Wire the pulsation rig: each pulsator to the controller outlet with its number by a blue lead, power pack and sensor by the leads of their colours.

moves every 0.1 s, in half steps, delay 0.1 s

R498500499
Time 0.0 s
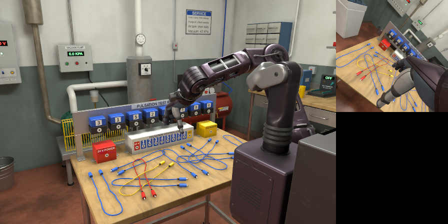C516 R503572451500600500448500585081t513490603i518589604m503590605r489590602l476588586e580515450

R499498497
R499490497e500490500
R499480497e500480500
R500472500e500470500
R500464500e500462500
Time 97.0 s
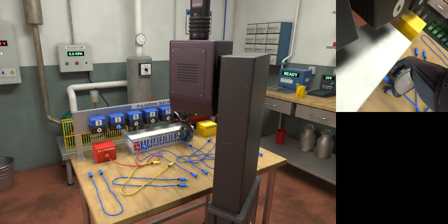C516 R520636579460591492573537557039t512513605i518565605m503564606r490564602l476565592e557533560

hold
hold
R500498497
R502496493
R509488489
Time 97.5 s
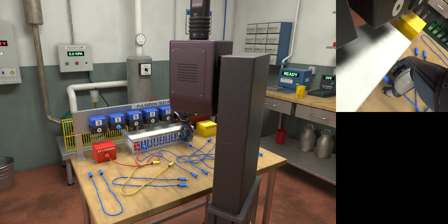C516 R520636578460591492573537557038t513514605i518565605m503565606r490565602l477566592e557532560

R515478487
R515472477
R514468462502500499500
R500468446504496495500
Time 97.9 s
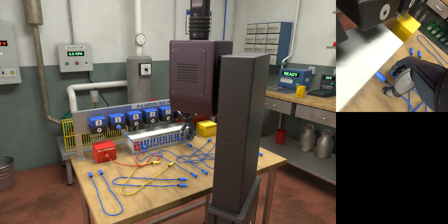C516 R524630573461592492573536558038t513514605i518565605m503565606r490565602l477566592e564529559

R478472432506494488500
R451480427508492484500
R430486428511490482500
R427488434511490485500
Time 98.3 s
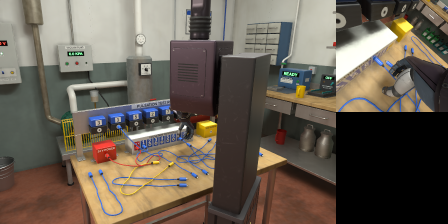C516 R515626560470595496573525563038t513514605i518565605m503565606r490565602l477566592e556532560

R437490447509492486500e413524509
R457494462507496490500e425512505
R475496479504498495500e448498503
Re474494502
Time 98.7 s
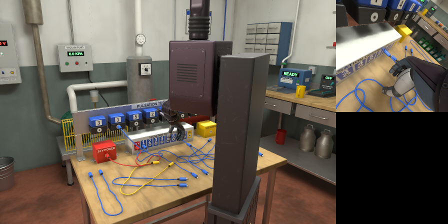C516 R506625551478597500572516567038t513514605i518565605m503565606r490565602l477566592e541535561

R498500497
R500500497502500499500
hold
hold
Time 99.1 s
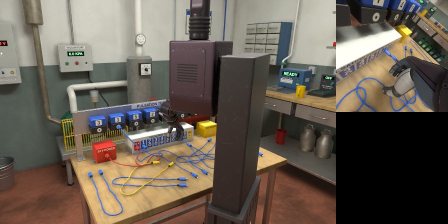C516 R506625551478598501572516568038t513514605i518565605m503565606r490565602l477566592e539535562

hold
B497497500
B489491501
B477482501
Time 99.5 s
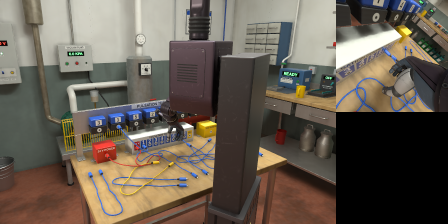C516 R507625552478598501572515568038t513514605i518565605m503565606r490565602l477566592e541535562

B467473501
B459466502
B454462502
B451460502
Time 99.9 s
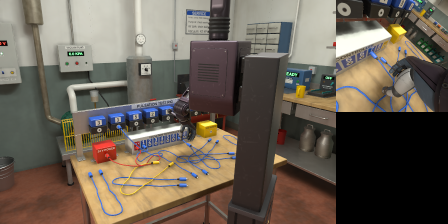C516 R532625555478598501572516568038t513514605i518565605m503565606r490565602l477566592e562535565

B454462502
B458466502
B464471502
B474478501
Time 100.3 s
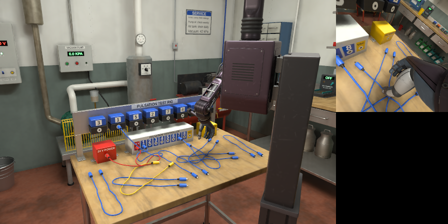C516 R553625558478597501571516568038t513514605i518565605m503565606r490565602l477566592e584535568

B485487501
hold
hold
hold
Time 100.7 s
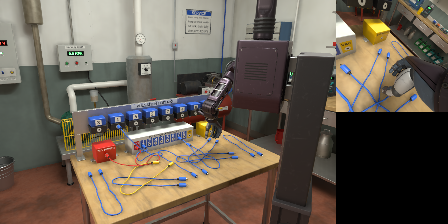C516 R555625558478598501571516569038t513514605i518565605m503565606r490565602l477566592e588535569

hold
hold
hold
hold
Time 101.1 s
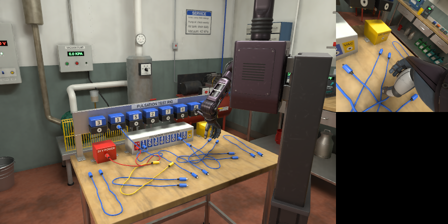C516 R556625559478598500571516568038t513514605i518565605m503565606r490565602l477566592e589535569

hold
R492498499
R484498502503498498500e476496500
R460498506505496494500e443490499
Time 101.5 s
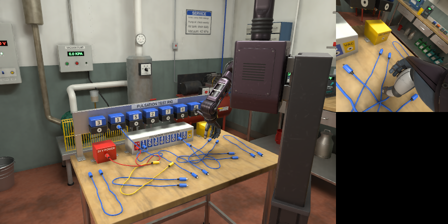C516 R554625559479598501571515569038t513514605i518565605m503565606r490565602l477566592e587535569

R434498510507496490500e412488494
R404496514510494486500e384488482
R390496517513492484500e372488468
R393498519514492485500e385496459
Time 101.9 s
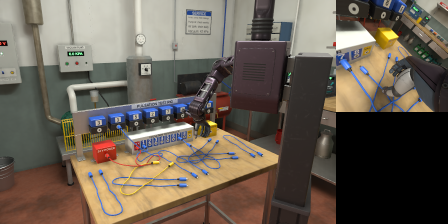C516 R536624562488599507569504573038t513514605i518565605m503565606r490565602l477566592e564532565

R406504520512492486500e408506457
R438510517507494490500e436506465
R468514513e457504474
R489510508504498499500e481500487
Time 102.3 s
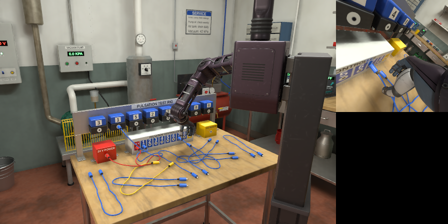C516 R522626566495599512566494575038t513514605i518565605m503565606r490565602l477566592e549533558

R501506504e494504495
R503502500
R502500499500500500500
hold
hold
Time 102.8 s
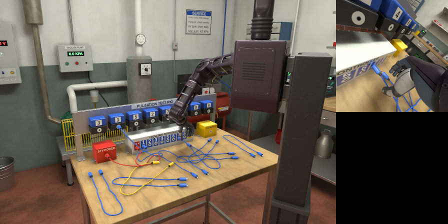C516 R522627567495599514565493576038t513514605i518565605m503565606r490565602l477566592e548534557

R502502499
R507508503
R514520510499500498500
R520532515
R526538519497500500500
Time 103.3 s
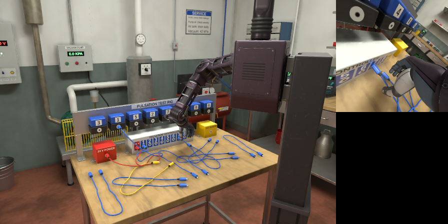C516 R524630569496599513565493576038t513514605i518565605m503565606r490565602l477566592e549537557

R527540520496500498500
R526540519
R522538517499500498500
R516532513e519532499
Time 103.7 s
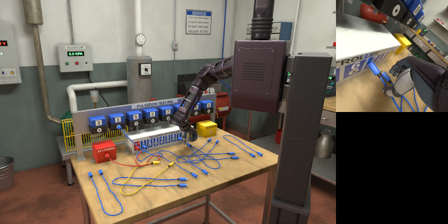C516 R529639573497599511565494576039t513513605i518565605m503565606r490565602l477566592e551543556

R514528510e519530499
R511518505
R506510501t499502500
R502504499
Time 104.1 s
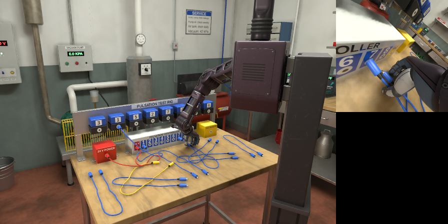C516 R531644576497599511565494576039t513513605i518565605m503565606r490565602l477566592e554547556

hold
Rt499502499
hold
Rt499506500i500495500m500494500r500495500l500495500
Rt500505500
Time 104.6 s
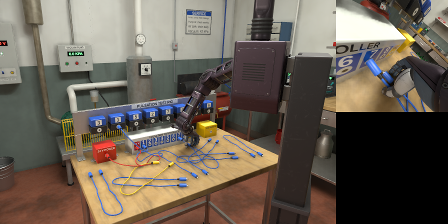C516 R531644576497599511565494576039t513512604i518565605m503564606r490565602l477566592e554547556

R502500499i500495500m500494499r500495500l500495500
Rt500505500i500495500m500494500r500495500l500495500
Rt500505500i500495500m500495500r500495500l500495500
Ri500495500m500495500r500495500l500495500
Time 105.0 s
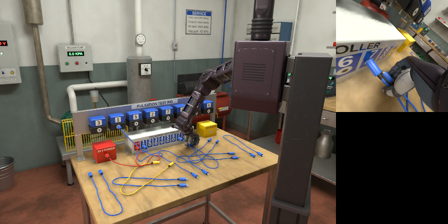C516 R531644576497599511565494576029t513515604i518558605m503556605r490558602l476559592e554547556

Rt500505500i500495500m500494500r500495500l500495500
Rt500506500i500495500m500495500r500495500l500495500
Ri500495500m500495500r500495500l501494500
Rt500507500i500495500m500494500r500495500l501494500
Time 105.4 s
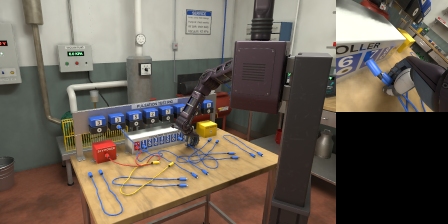C516 R531644576497599511565494576021t513517605i518552605m503550606r490552602l476553592e554547556

Rt500507500i500494500m500494500r500495500l500494500
Rt499508500i500494500m500494500r500495500l500495500
Rt499509499i500494499m500494499r500495500l500495500
Rt499505499i500493499m500494499r500495500l500494500
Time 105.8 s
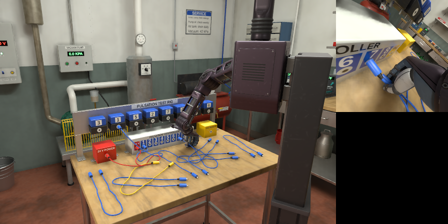C516 R531644576497599511565494576012t513520605i518546606m503543606r490545602l477546592e554547556

R503502498t500512497m500497498r500493500l500495500
Rt501519495i499492497m501496498
Rt502525492i498489495m501495496
Rm501494497
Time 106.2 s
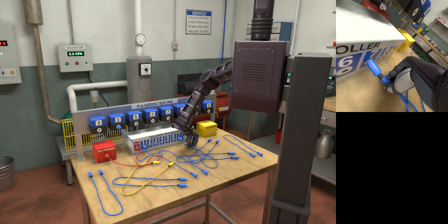C516 R531644576497599511565494576009t513521605i518544606m504542606r490538602l477540592e554547556

hold
Rt501523493
hold
hold
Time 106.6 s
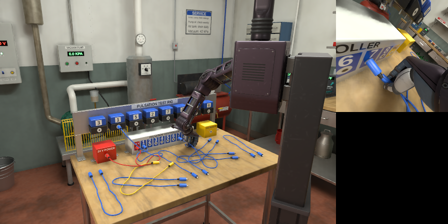C516 R531644576497599511565494576008t514522605i516544606m504542606r490538602l477540592e554547556

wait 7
R503496498
R504490495
R507478490
R510470486
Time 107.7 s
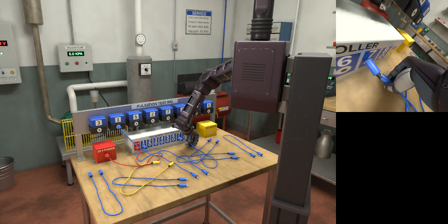C516 R532642574497599511565494576008t514523605i516545606m504542606r490538602l477540592e554545557

R507474485
R503482490
R503490493
hold
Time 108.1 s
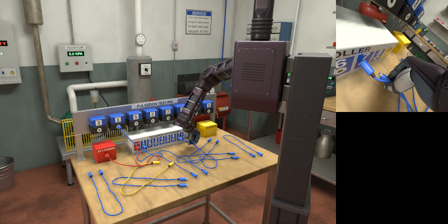C516 R533639573497599511565494576008t514523605i516545606m504542606r490538602l477540592e555542559

hold
hold
R498494497498502501500
R494486495495504503500
R486468490491508509500
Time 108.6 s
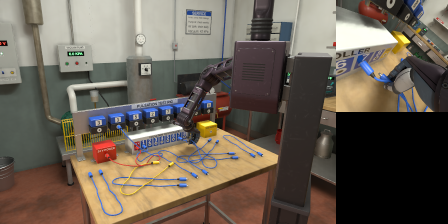C516 R532638573496599509566496575008t514523605i516545606m504542606r490538602l477540592e556541559

R477448485489514515500
R465426478483522522500
R456412472480528527500
R452404470479528529500
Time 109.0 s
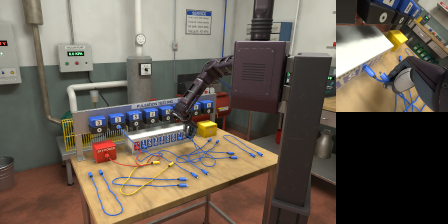C516 R525625569483599500576513563007t518525605i516548607m504542606r490538602l477540592e561532564

R451400469480526531500t497522492i501483494m500492496
R451406476485522530500m500491496
R463436489488518521500t498511495
R473474510494510512500
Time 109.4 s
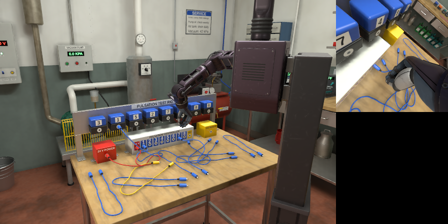C516 R515608565464593493581535548000t515536602i520542605m504535603r490538602l477540592e566523567

R481492518496504505500t499512496i497488495m500498500
Ri497490496m500503500r500504500l500502500
Ri496491496l500504500
Rt501512495i495493497
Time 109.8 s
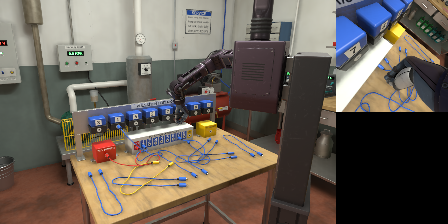C516 R513607568462592492581538545000t513537602i520541605m504536603r490540602l477542592e566523567

R502498496t501510495r500502500
R504504502502502499500t501502498i500499499m499507502r499506500l499505500
R511512509503508498500t500490501i501510501m499514503r500508500l500511500
R526526519508516494500t499483502i501516501m499517503r500511500l500514500
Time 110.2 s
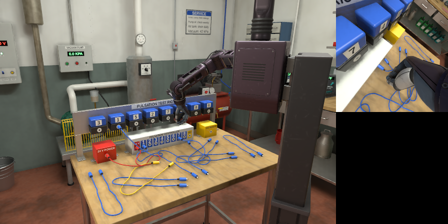C516 R514608568462592494582537544000t513535602i518543606m503543604r489546602l476548592e566524567

R541540530513524494500i501516501m500515502r500509500
R555558542517532490500i500512500m500508500r500508500
R561570548518536487500i500503499
R555572542515532487500
